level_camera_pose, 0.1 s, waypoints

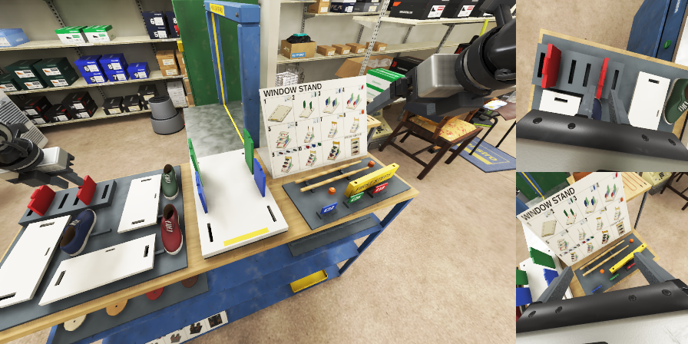R 282 157 343, 0 73 68, 100 0 0, 110. L -509 367 341, -11 94 32, 94 0 33, 24. Base. Camera 1338, 0 69 72, 100 0 0
R570539336500573568600500500110 L373592335489594532594500533024 B500500500

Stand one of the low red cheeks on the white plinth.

R570539336501573568600500499110 L373592336489594532594499533024
